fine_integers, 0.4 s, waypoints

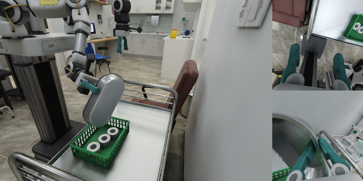R 540 -296 934, 87 -49 -9, -37 -75 55, 2. L 480 37 1018, 0 0 -100, 0 -100 0, 72. Camera 782 -628 1129, -28 85 -44, 94 33 3
53992,-29593,93376,19047,680,14900,192,48013,3726,101791,-31404,12,38,7200

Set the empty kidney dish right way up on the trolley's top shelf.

56097,-28801,90111,25543,-3830,13272,0,47989,3714,101808,-31405,12,16,7200
